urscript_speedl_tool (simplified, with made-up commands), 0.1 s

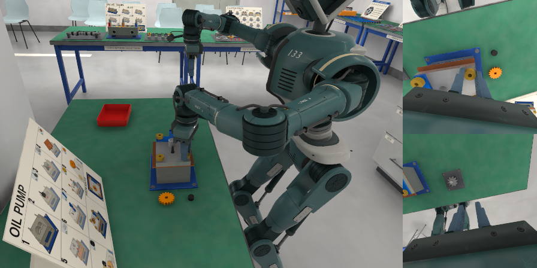R -27 379 1114, 0 100 0, -14 0 99, 26. L -27 523 723, 0 100 0, -27 0 -96, 24. Base. Camera 638, 2 52 85, 100 -4 0

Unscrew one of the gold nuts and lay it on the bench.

right: speedl(in_tool([0.000, 0.000, 0.000, 0.00, 0.00, 0.00]), a=5)
right: rq_move(196)
left: speedl(in_tool([0.000, 0.000, 0.000, -0.01, 0.00, -2.08]), a=5)
left: rq_move(255)
set_base([0.000, 0.000, 0.00])
